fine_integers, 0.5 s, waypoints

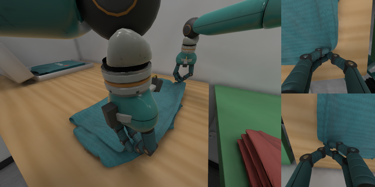R 632 -371 65, 14 -11 -98, 57 82 -1, 0, tips 0 -3 144, 12 9 145, -12 -1 144. L 325 -47 66, 5 -5 -100, -84 -54 -2, 0, tips 0 5 145, 12 -5 146, -12 -5 146. Base. Head -15 30. Camera 196 -23 269, 84 -22 -50, -26 -97 0
63184,-37107,6456,8896,28388,-961,0,0,-301,14427,1151,878,14517,-1152,-134,14398,32498,-4729,6563,27359,-14987,1123,0,0,459,14487,1151,-495,14614,-1152,-540,14568,0,0,0,-2606,5226

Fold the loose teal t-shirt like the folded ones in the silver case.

63669,-36829,7444,9194,28048,-974,38,0,2456,12529,1152,-1337,13441,-1152,-1967,13275,32882,-4418,7591,27216,-14907,1484,0,0,-2457,12472,1152,1896,13271,-1152,1595,13333,0,16,-1,-2582,5226
